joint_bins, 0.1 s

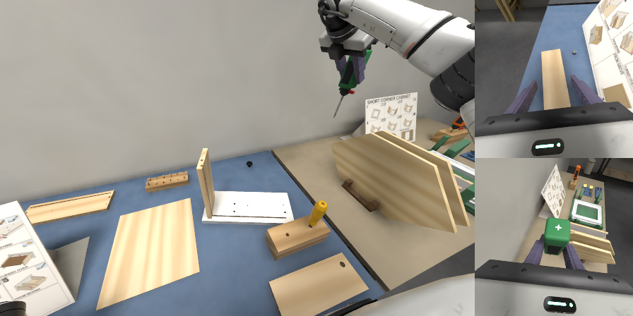R joints 115 41 -94 55 -130 108 -102, 581 -559 442, 12 -70 -70, -99 -17 0, 42. L joints 82 74 -125 130 -129 104 -8, 222 483 44, -19 68 -71, 96 27 0, 88. Torso joints 388. Base. Camera 152 -26 567, 73 -23 -64, -30 -95 0

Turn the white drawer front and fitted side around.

128 128 128 128 128 128 128 63 132 127 135 135 137 134 134 96 128 128 128 128
